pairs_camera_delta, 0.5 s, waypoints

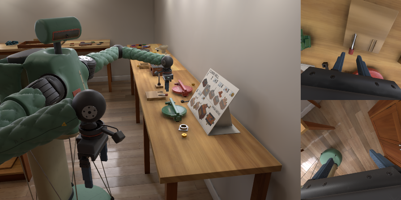R -159 207 727, 1 92 39, -18 39 -91, 110. L 123 -83 1836, 1 92 39, -12 -38 92, 36. Base. Camera 717, -1 -92 -39

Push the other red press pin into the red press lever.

R: position x=+0 y=+0 z=+0 rotation rx=-0.1 ry=+0.0 rz=+0.0 | L: position x=+0 y=+41 z=+18 rotation rx=+0.4 ry=-1.9 rz=-0.9 | base forward=+0 left=+0 turn_left=+0.0
